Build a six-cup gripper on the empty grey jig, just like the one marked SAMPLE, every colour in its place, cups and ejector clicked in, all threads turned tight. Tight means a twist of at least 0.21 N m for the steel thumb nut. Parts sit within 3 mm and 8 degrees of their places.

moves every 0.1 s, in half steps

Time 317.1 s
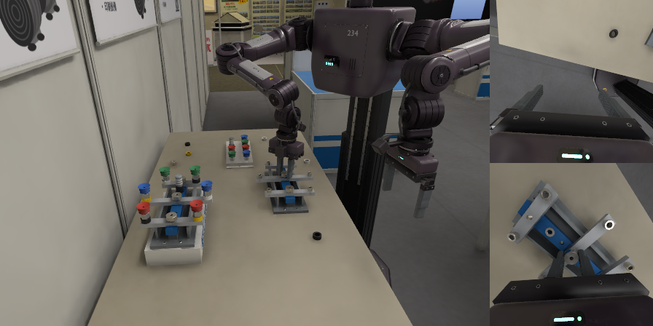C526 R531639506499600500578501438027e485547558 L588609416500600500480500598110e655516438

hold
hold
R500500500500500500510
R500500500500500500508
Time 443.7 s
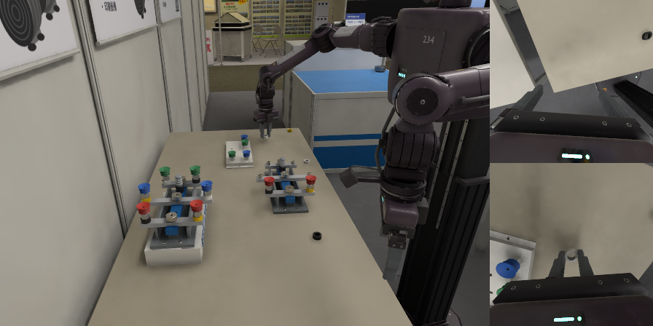C526 R521647621500600500591500542023e583535607 L563609371500600500530500595110e631516357

R530466397
R531472389
R532474385
R532476385
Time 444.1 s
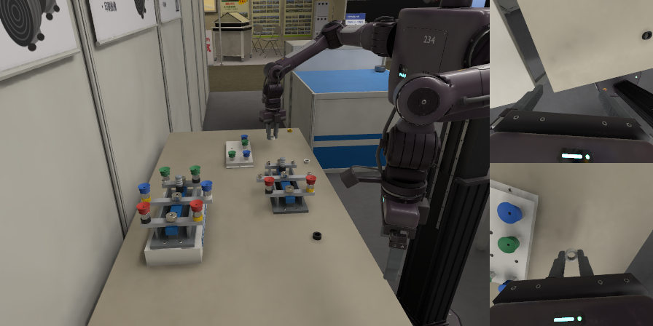C526 R528640597499600501591500542023e591533610 L563609371500600500530500595110e631516357

R531476387
R533476388
R533476388
R531478387e462496486
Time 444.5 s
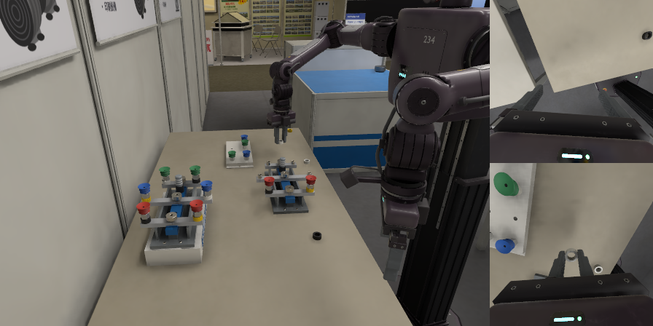C526 R533636575499600501591500542023e589533610 L563609371500600500530500595110e631516357

R531478387e448494480
R531476387e442496471
R531476389e435496464
R533476388
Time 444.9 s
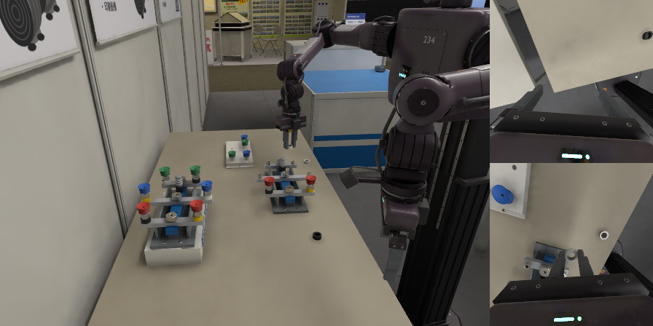C526 R541630547499600501591500542023e578532604 L563609371500600500530500595110e631516357

R533476388
R533476390
R531476389e419494423
R530480397e424486414
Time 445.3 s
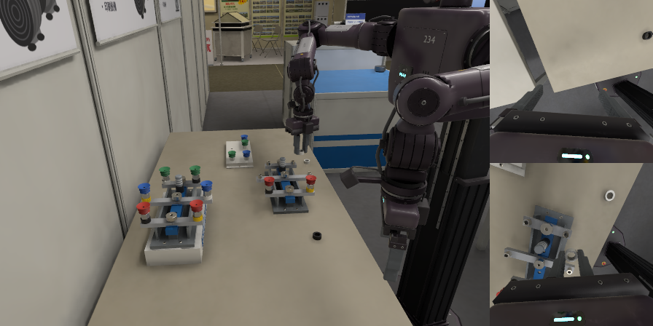C526 R547625523500600501591500542023e561531590 L563609371500600500530500595110e631516357

R526488411e436478415 Le493494503
R520496434e456484433
R514504460 Le496506499
R507506479
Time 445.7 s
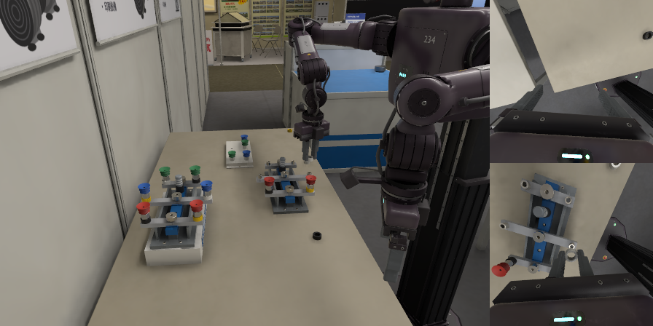C526 R552624507500600501591500542023e550528575 L563609370500600500531500595110e631516357

hold
R502500500
hold
hold
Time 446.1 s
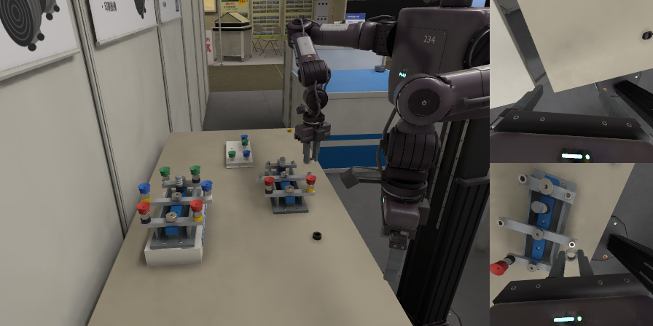C526 R552625506500600500591500542023e549529574 L563609370500600500530500595110e631516357

hold
hold
R501500506
hold
hold
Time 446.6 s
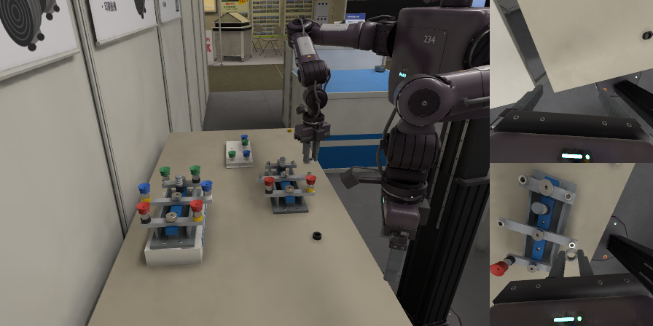C526 R552625506500600500591500542023e550529574 L563609370500600500530500595110e631516357

hold
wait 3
R502516502
R501534504
R501544504
